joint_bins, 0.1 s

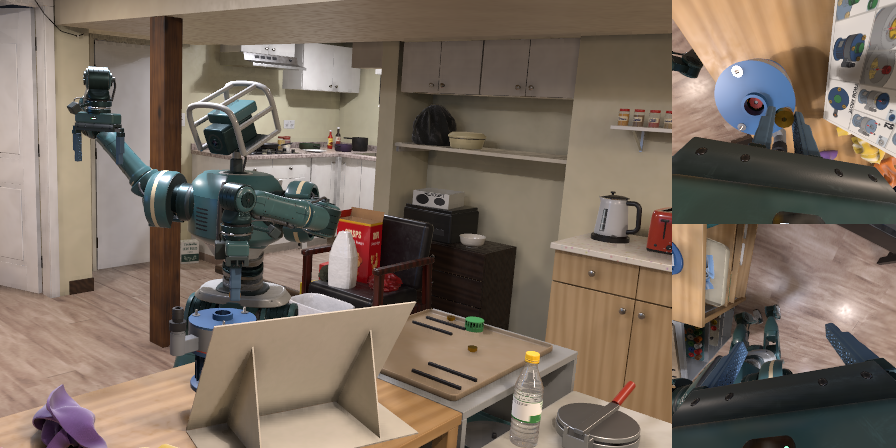R joints 0 134 40 98 -36 111 -144, 297 -292 467, 0 0 -100, 0 -100 0, 110. L joints 96 23 -78 53 -94 105 143, 603 208 231, 0 0 -100, 92 39 0, 25. Torso joints 411. Base. Camera 1947 684 652, -97 -19 -18, -20 98 5

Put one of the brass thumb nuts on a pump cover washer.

128 128 128 128 128 128 128 255 128 122 127 119 126 126 131 39 128 128 128 128
